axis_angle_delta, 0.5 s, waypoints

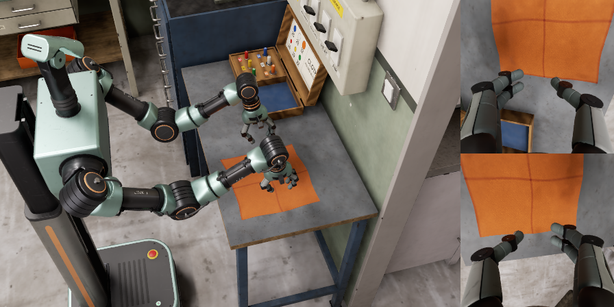R 644 -109 907, 16 15 -98, 98 5 17, 43, tips 0 -31 145, 12 29 146, -12 29 146. L 633 118 908, 18 -13 -98, -98 -5 -17, 43, tips 0 31 145, 12 -30 147, -12 -30 147. Base. Camera 319 -1076 2267, 11 64 -76, 98 -20 -3

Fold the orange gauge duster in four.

right position: -0.1 0.0 -2.3; rotation: 0.37 -0.78 -0.51 0.4; gripper: 4.4; thumb: 0.0 0.0 0.0; index: 0.0 0.0 0.0; middle: 0.0 0.0 0.0
left position: 0.0 0.0 -2.3; gripper: 4.3; thumb: 0.0 0.0 0.0; index: 0.0 0.0 0.0; middle: 0.0 0.0 0.0
base: 0.0 0.0 0.0
